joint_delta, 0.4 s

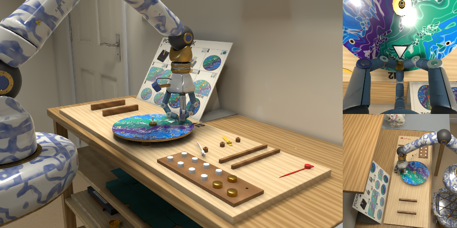R joints -8 39 -7 91 6 51 -62, 569 21 43, -1 0 -100, 50 87 0, 15, tips 0 -16 132, 13 8 133, -13 7 132. Torso joints 490. Base. Camera -52 -783 355, 57 78 -28, 81 -59 -1

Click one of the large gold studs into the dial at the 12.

R505483499501497515496507t500495499i503502499m497501499 B500500500
